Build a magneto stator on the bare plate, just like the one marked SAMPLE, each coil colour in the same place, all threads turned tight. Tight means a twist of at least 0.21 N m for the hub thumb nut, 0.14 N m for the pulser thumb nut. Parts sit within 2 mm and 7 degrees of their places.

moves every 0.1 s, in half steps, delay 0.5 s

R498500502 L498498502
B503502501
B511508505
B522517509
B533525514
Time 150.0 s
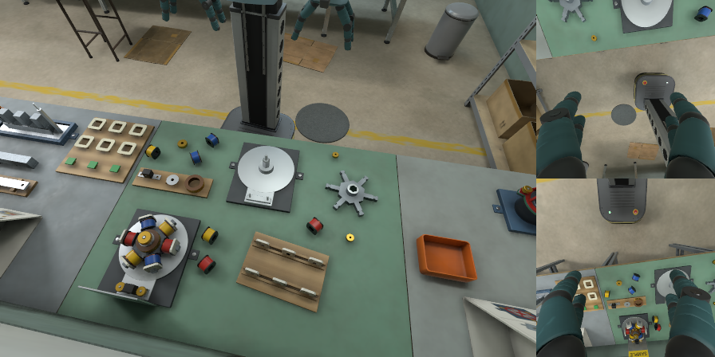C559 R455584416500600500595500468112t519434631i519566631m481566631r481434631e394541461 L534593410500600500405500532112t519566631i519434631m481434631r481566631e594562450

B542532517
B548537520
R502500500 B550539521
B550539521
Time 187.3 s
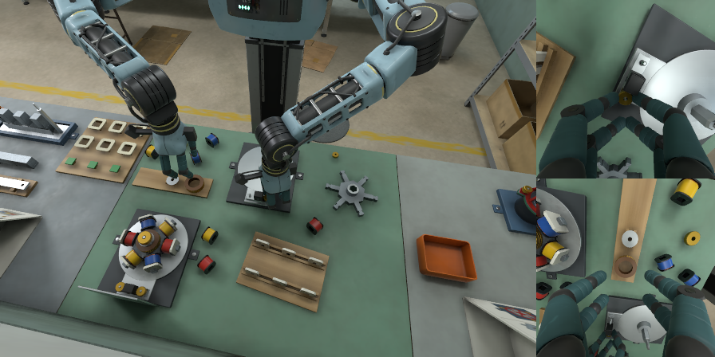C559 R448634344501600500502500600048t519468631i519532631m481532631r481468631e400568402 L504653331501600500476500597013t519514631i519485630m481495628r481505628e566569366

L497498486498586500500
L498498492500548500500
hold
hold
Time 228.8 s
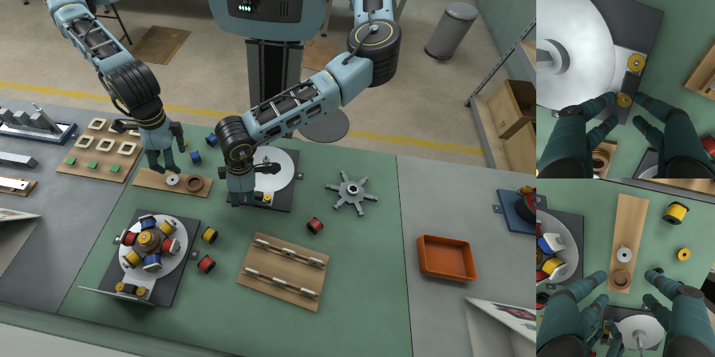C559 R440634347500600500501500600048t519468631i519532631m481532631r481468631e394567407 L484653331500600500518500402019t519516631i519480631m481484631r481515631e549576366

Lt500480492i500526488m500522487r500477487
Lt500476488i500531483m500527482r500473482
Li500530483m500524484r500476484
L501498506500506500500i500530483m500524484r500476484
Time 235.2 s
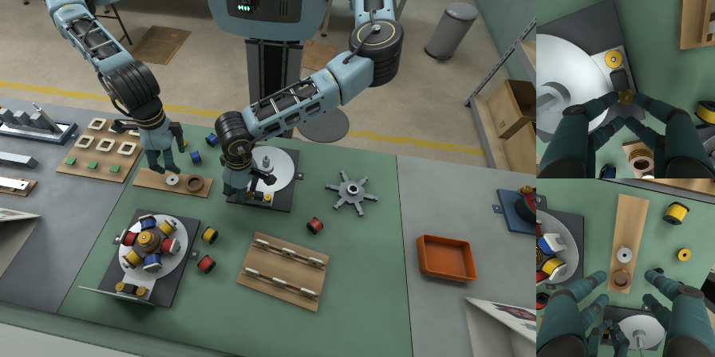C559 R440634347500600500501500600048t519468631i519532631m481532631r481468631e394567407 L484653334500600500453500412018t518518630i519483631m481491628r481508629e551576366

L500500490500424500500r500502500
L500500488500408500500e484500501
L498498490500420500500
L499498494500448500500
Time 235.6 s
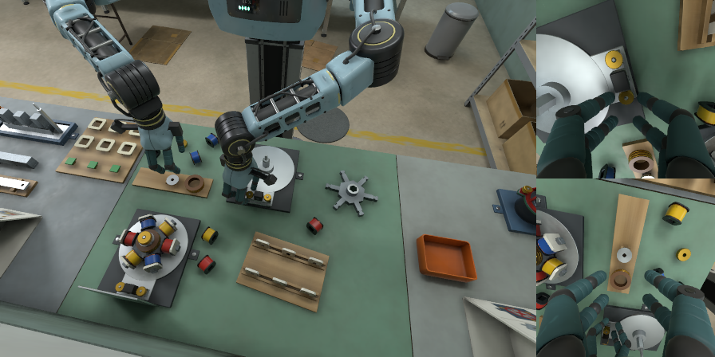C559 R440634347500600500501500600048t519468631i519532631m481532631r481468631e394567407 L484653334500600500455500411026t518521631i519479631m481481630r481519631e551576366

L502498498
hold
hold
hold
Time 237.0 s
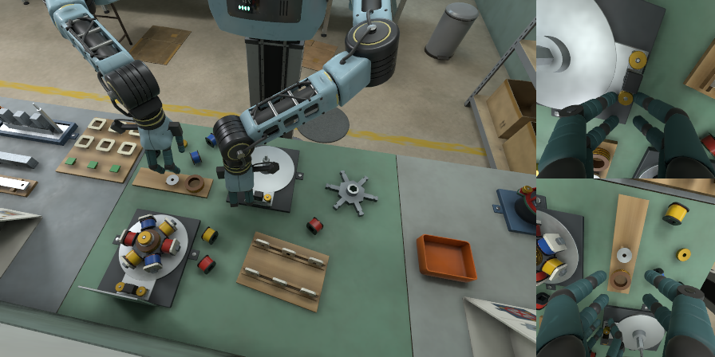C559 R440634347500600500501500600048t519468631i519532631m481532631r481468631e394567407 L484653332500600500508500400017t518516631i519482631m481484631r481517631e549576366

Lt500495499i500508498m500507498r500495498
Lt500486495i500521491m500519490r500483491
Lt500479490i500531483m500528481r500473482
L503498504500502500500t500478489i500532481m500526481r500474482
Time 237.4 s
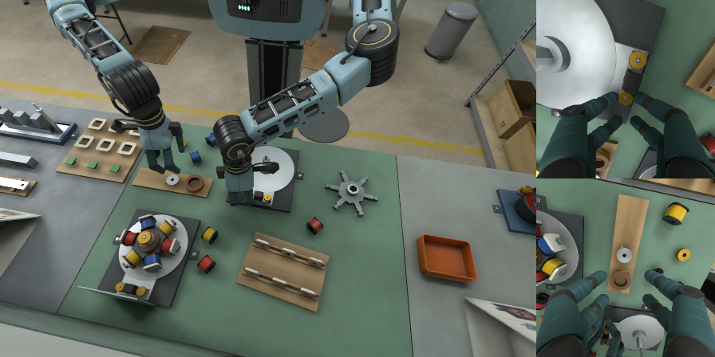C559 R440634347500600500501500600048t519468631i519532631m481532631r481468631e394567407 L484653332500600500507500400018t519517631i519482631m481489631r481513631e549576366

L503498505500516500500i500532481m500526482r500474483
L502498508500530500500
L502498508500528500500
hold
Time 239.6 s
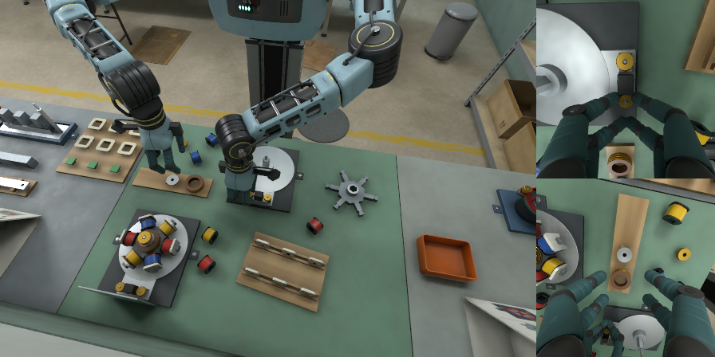C559 R440634347500600500501500600048t519468631i519532631m481532631r481468631e394567407 L484653333500600500478500402014t519515630i519485631m481496629r481507629e550576366

L502498502m500493501r500506501
L502498498500478500500t500499501m500496501
L502498491500434500500m500497501
L502498489500418500500e488498500
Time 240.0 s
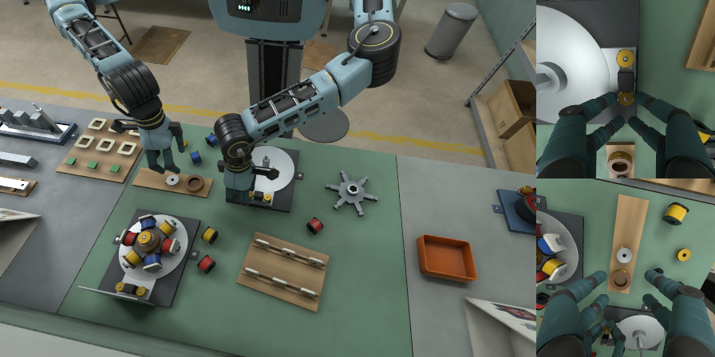C559 R440634347500600500501500600048t519468631i519532631m481532631r481468631e394567407 L484653333500600500478500402025t519521630i519480631m481487630r481515630e550576366

L502498491498438500500
L502498498498470500500
hold
hold
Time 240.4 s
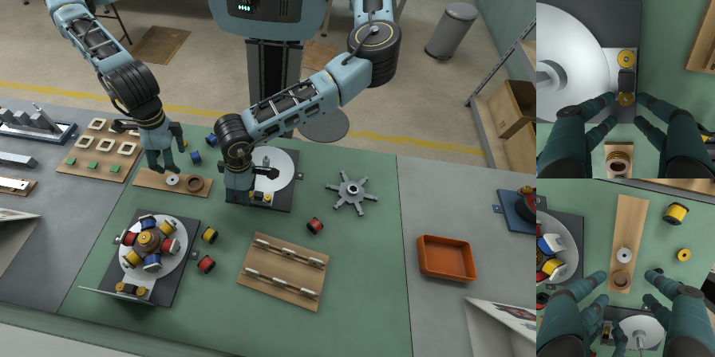C559 R440634347500600500501500600048t519468631i519532631m481532631r481468631e394567407 L484653333500600500490500400026t518521631i519479631m481480631r481520631e549576366

hold
L500500502502500500500
L498500502t500494500i500504500m500505500r500496500
hold
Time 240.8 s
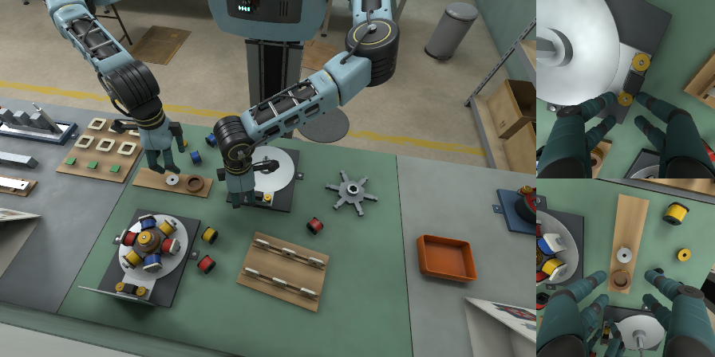C559 R440634347500600500501500600048t519468631i519532631m481532631r481468631e394567407 L484653331500600499518499402025t519521631i519479631m481479631r481520631e549575366

Lt500494500i500504500m500505500r500496500
Lt500499499i500504500m500505500r500496500
Lt500500499i500504500m500505500r500496500
Li500499500m500505500r500496500
Li500499500m500504500r500496500
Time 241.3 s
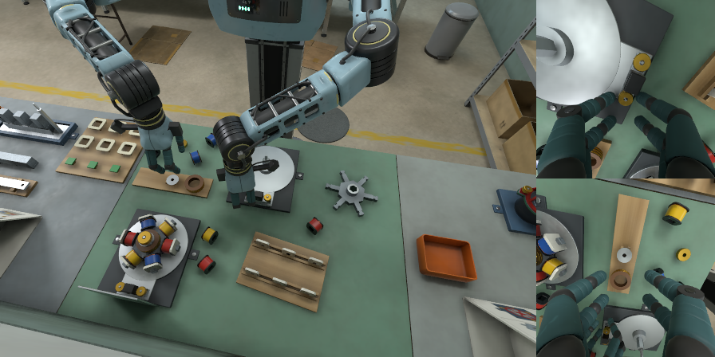C559 R440634347500600500501500600048t519468631i519532631m481532631r481468631e394567407 L484653331500600500518500402021t519518631i519481631m481481631r481519631e548576366

Li500501500m500501500r500500501
Lt500491497i500515495m500512494r500489495
Lt500483492i500527487m500523486r500477487
L502498502500502500500t500478489i500533481m500529481r500470481
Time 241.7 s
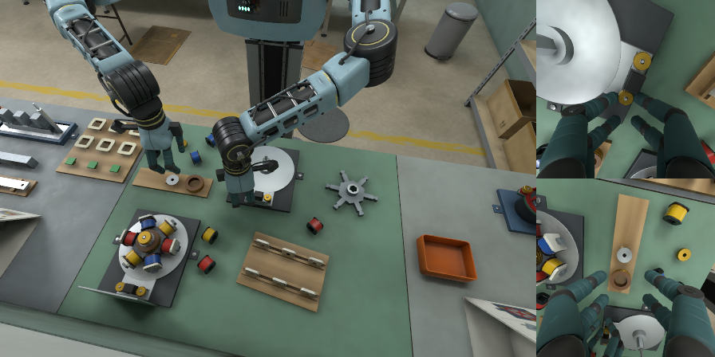C559 R440634347500600500501500600048t519468631i519532631m481532631r481468631e394567407 L483653331500600500518500402017t519517631i519484631m481487631r481514631e548576366

L501498504500516500500m500524484r500475484
L501496506500530500500t500479490i500533480m500524484
L502496508500528500500
L501498506500518500500
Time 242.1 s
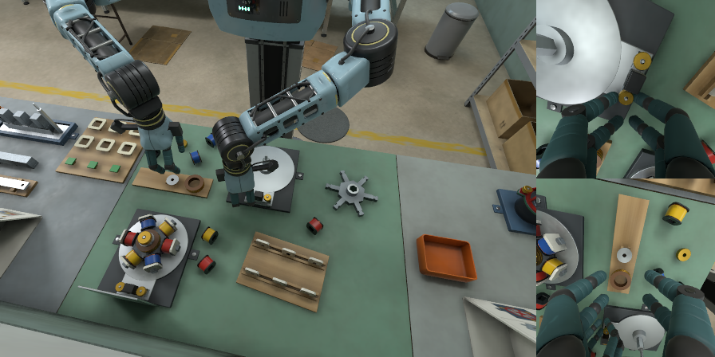C559 R440634347500600500501500600048t519468631i519532631m481532631r481468631e394567407 L483653331500600500518500402015t519516631i519485631m481491630r481511630e548576366

hold
hold
hold
hold
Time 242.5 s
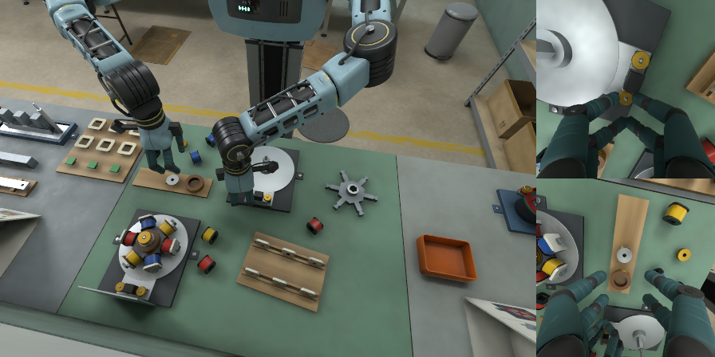C559 R440634347500600500501500600048t519468631i519532631m481532631r481468631e394567407 L483653332500600500508500400012t519515630i519486631m481496628r481506628e548576366

hold
hold
L501496504
hold
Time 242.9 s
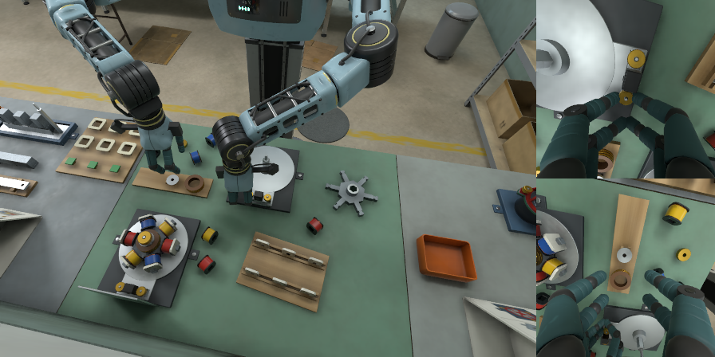C559 R440634347500600500501500600048t519468631i519532631m481532631r481468631e394567407 L483653332500600501503501400012t519515630i519486631m481496628r481506628e548576366

hold
L502496508500530500500
L502496512500554500500
L502496512500552500500
L502496508498532500500
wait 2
L501496504500502500500
hold
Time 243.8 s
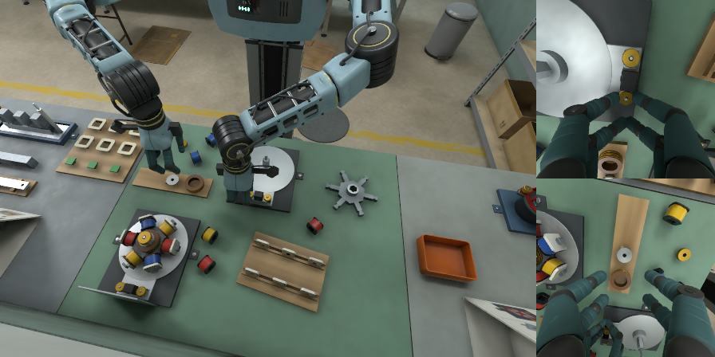C559 R440634347500600500501500600048t519468631i519532631m481532631r481468631e394567407 L483653333500600501483501402013t519515630i519486631m481496628r481506628e549576366

hold
Lt499489496i500518492m500513493r500487493
Lt500499500i500499500m500499500r500499500
Lt500502500i500498500m500498500r500502500
Lt500503500i500496500m500497500r500503500
hold
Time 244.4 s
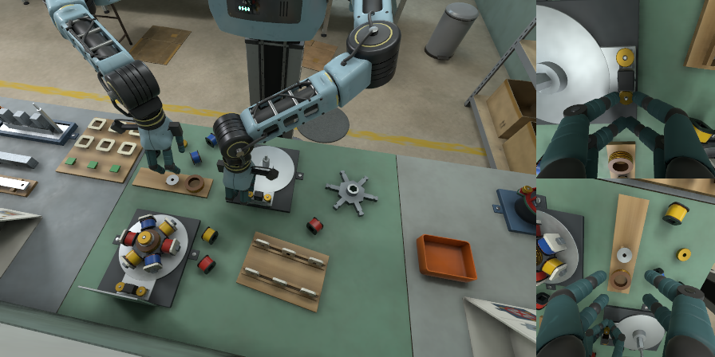C559 R440634347500600500501500600048t519468631i519532631m481532631r481468631e394567407 L483653333500600500478500403013t520515630i519486631m481496627r481506628e549576366

L502500502
Lr500501500
hold
L502484500500494500500t499499500m500493501r500506501
L504456497500482500500i500499500m500491502r500508502
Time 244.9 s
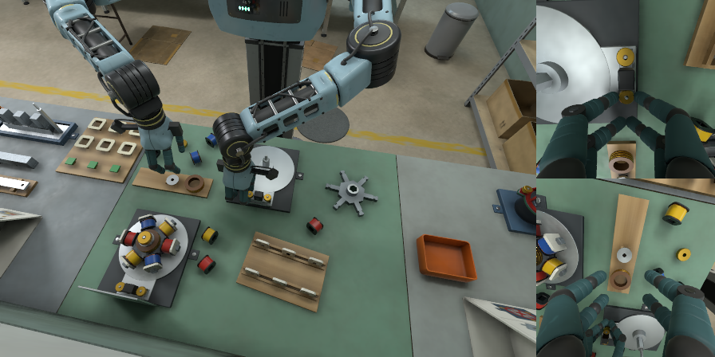C559 R440634347500600500501500600048t519468631i519532631m481532631r481468631e394567407 L483653334500600500477500403020t520519631i519483631m481493628r481509629e549576366

L507438493500452500500t499502500i500498500m500489502r500509502e505466497
L514438487500416500500i500498500m500492502e512468498
L519452482500386500500r500504501e510472498
L524468479500368500500i500499500m500497501e512482498
L528482478500362500500e512488500
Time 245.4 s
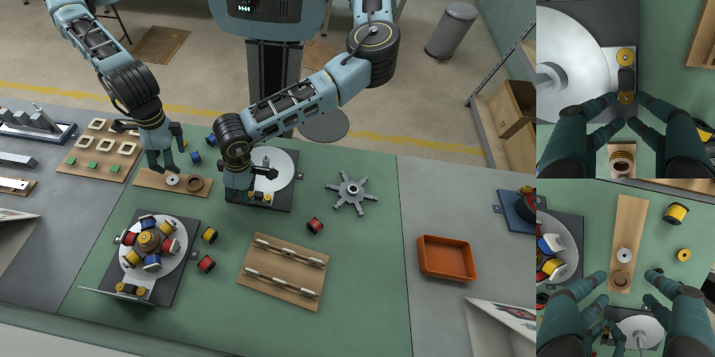C559 R440634347500600500501500600048t519468631i519532631m481532631r481468631e394567407 L483653333500600500477500403021t520519631i519481631m481491628r481511629e549576366

L532490479500360500500r500501500e516492499
L536494485500360500500e518494498
L538498488500360500500e524496499
L539502492500360500500e524496499
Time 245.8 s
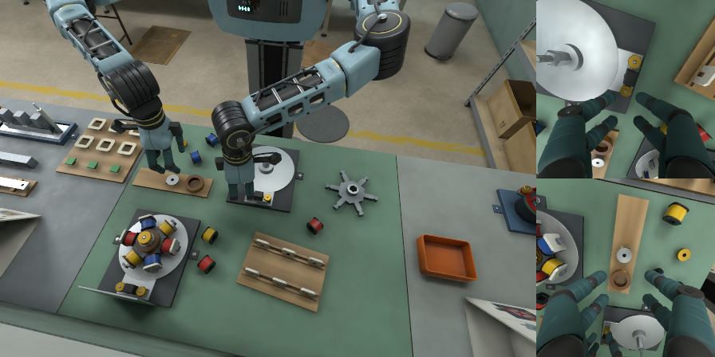C559 R440634347500600500501500600048t519468631i519532631m481532631r481468631e394567407 L485643331500600500526500403025t519521631i519480631m481480631r481520631e552570365

L540504496500360500500e529498500
L541506500500360500500e529496500
L540508506500360500500e529496500
L537510509500360500500e529494502
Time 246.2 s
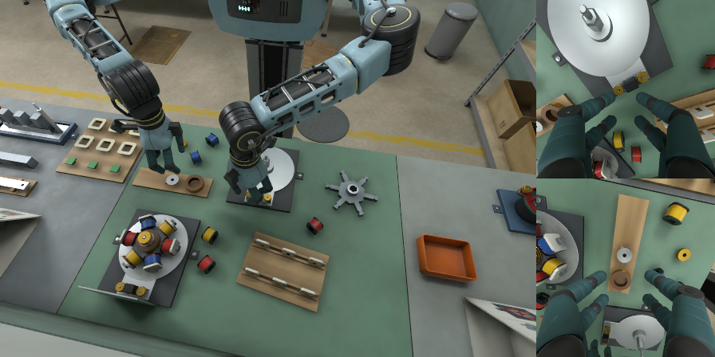C559 R440634347500600500501500600048t519468631i519532631m481532631r481468631e394567407 L490641327500600500587500451025t519521631i519479631m481479631r481521631e556568365

L535514513500360500500e525496501
L532516516500364500500e523498501
L528520517500370500500e523500503
L522522516500390500500e515506501
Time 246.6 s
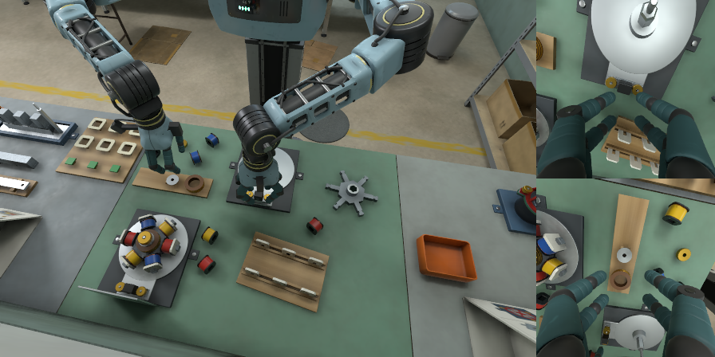C559 R440634347500600500501500600048t519468631i519532631m481532631r481468631e394567407 L496642326500600500598500519025t519521631i519479631m481479631r481521631e560568365

L515526513500418500500e506506501
L508528511500448500500
L503530505
L503528504
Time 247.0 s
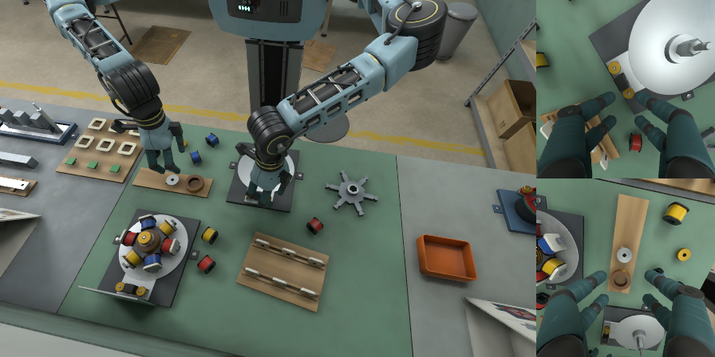C559 R440634347500600500501500600048t519468631i519532631m481532631r481468631e394567407 L502645328500600499547500588025t519521631i519479631m481479631r481521631e566566366

L502524502
L500516502
hold
hold
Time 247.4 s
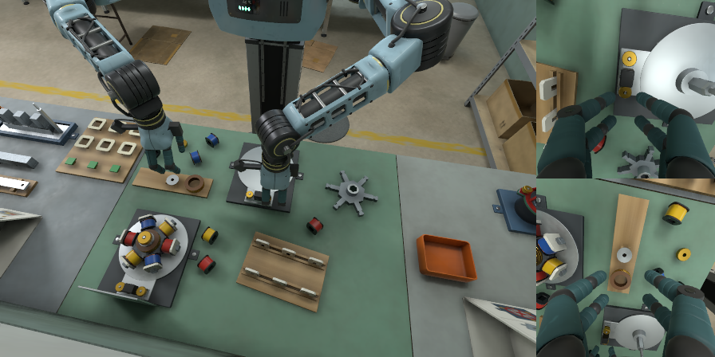C559 R440634347500600500501500600048t519468631i519532631m481532631r481468631e394567407 L504648330500600499506500600025t519521631i519479631m481479631r481521631e567567366

hold
L502500502500498502500
Lt500496500i500505500m500505500r500495500
hold
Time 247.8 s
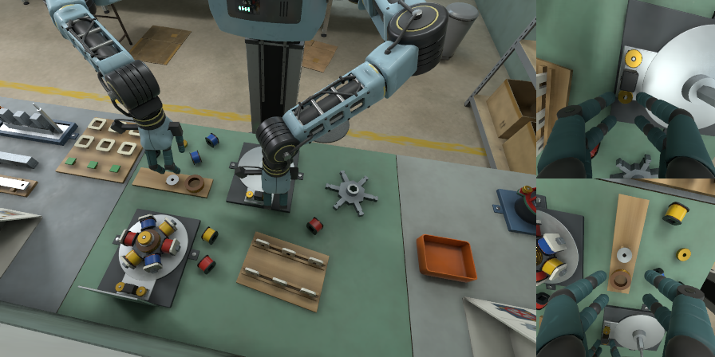C559 R440634347500600500501500600048t519468631i519532631m481532631r481468631e394567407 L505653330500600500501500600025t519521631i519479631m481479631r481521631e566569366

L502500502t500496500i500505500m500505500r500495500
Lt500496500i500505500m500505500r500495500
Lt500496500i500502500m500505500r500495500
Lt500501500i500500499m500505500r500495500
Lt500497499i500507498m500505498r500495498
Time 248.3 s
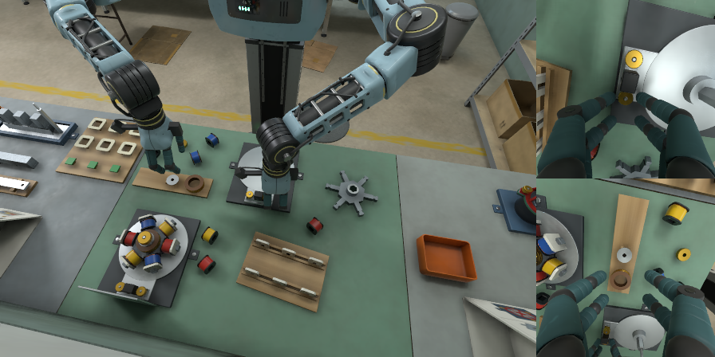C559 R440634347500600500501500600048t519468631i519532631m481532631r481468631e394567407 L505653330500600500500500600021t519519631i519481631m481481631r481519631e567570366

Lt500488495i500521491m500517492r500483492
Lt500479491i500531484m500526484r500474484
Lt500478489i500533481m500525483r500475483
L500498502500506500500t500477489i500533480m500524484r500476484
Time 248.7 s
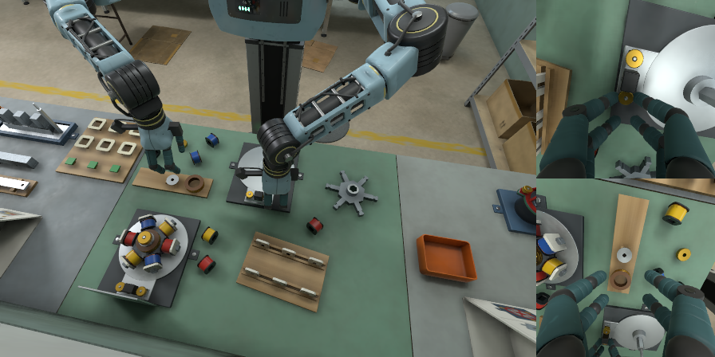C559 R440634347500600500501500600048t519468631i519532631m481532631r481468631e394567407 L505653330500600500500500600016t519516631i519484632m481487631r481513631e567570366

L499498496500534500500t500478489
L498498492500562500500
L498498492500560500500
L499498496
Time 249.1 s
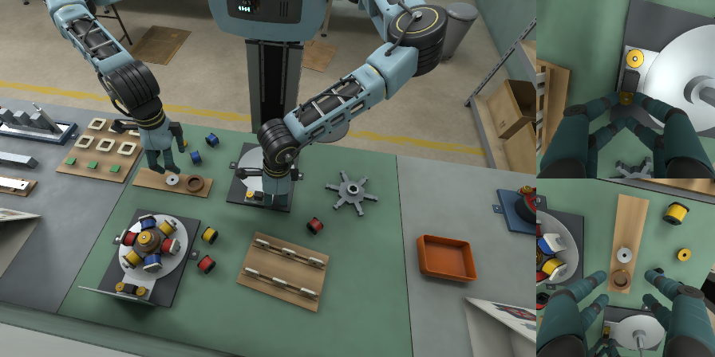C559 R440634347500600500501500600048t519468631i519532631m481532631r481468631e394567407 L505653330500600500500500600013t519515630i519486631m481495628r481505628e567570366

hold
hold
hold
hold
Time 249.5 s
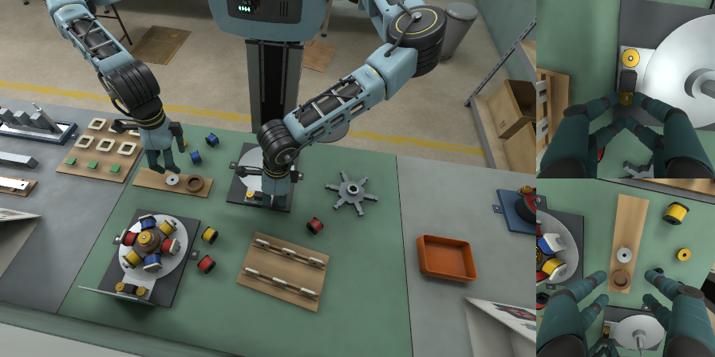C559 R440634347500600500501500600048t519468631i519532631m481532631r481468631e394567407 L505653329500600500520500598013t519515630i519486631m481495628r481505628e566571366

Lt500489496i500518492m500513493r500487493
Lt501500500i500501500m500499500r500499500
Lt500502500i500498500m500498500r500502500
Lt500504500i500496500m500496500r500504500
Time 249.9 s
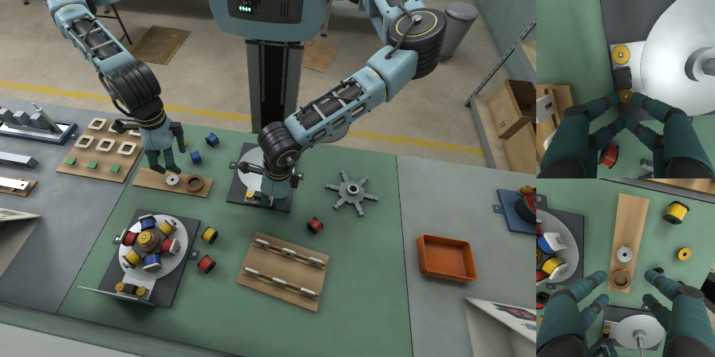C559 R440634347500600500501500600048t519468631i519532631m481532631r481468631e394567407 L505653328500600500531500595011t518514630i519486631m481495628r481505628e566571366

Lt500505500i500495500m500492501r500509501
Lt500506501i500495500m500490502r500511502
Lt500503501i500497500m500491502r500510502
Lt500500501m500493502
L501498506500474500500t500499500r500504501
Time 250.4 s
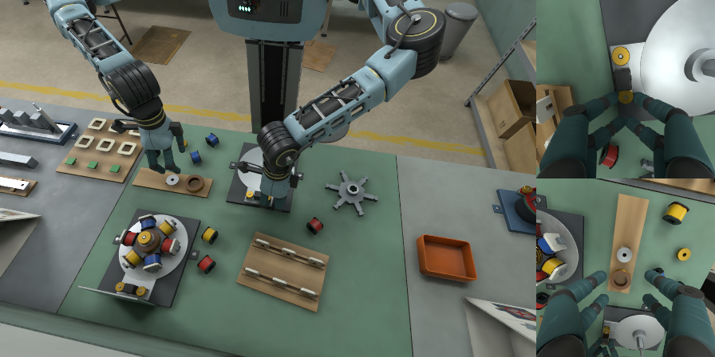C559 R440634347500600500501500600048t519468631i519532631m481532631r481468631e394567407 L505653328500600500531500595018t519517630i519483631m481492628r481508628e566571366

L503498514500430500500e502492500
L503498516500412500500m500498500e502490500
L503498514500432500500
Lr500501500
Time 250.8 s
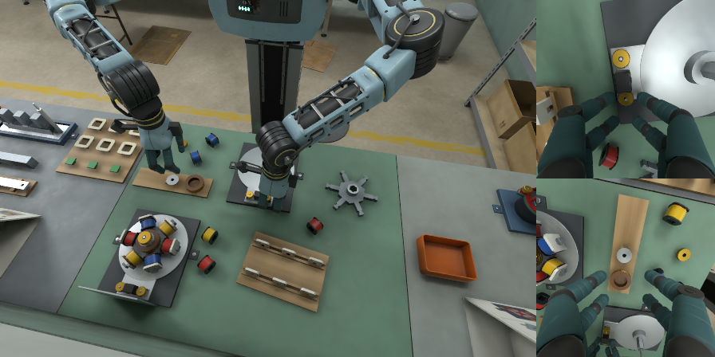C559 R440634347500600500501500600048t519468631i519532631m481532631r481468631e394567407 L504653328500600500531500595027t519522631i519479631m481482630r481518630e566571366

hold
hold
hold
L500500502
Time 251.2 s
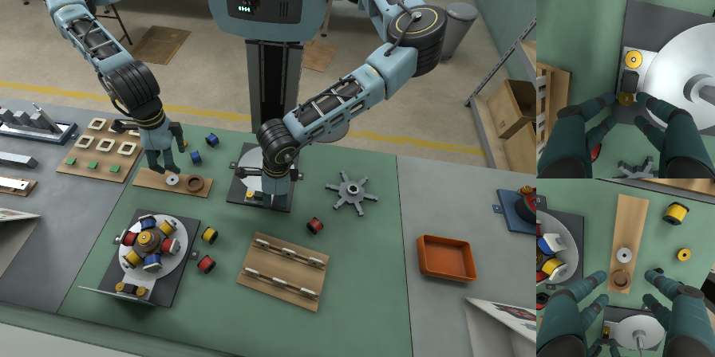C559 R440634347500600500501500600048t519468631i519532631m481532631r481468631e394567407 L505653330500600500493500600026t519521631i519479631m481479631r481520631e567569366

L500500502500502500500t500495500i500505500m500505500r500496500
hold
Lt500495500i500505500r500496500
L500498502t500495500i500505500m500505500r500496500
Lt500500499i500506500r500496500
Lt500501499i500501499m500505500r500496500
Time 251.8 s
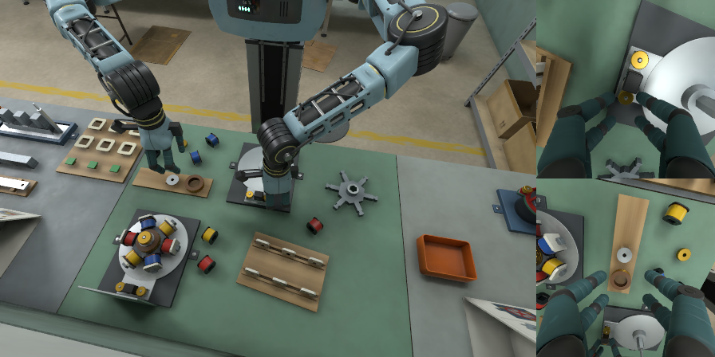C559 R440634347500600500501500600048t519468631i519532631m481532631r481468631e394567407 L505653330500600500488500599026t519521631i519479631m481479631r481521631e567569366

Li500500499m500505500r500496500
Lr500496500
Lt500492498i500515495m500510496r500490496
Lt500484493i500527487m500521488r500479488
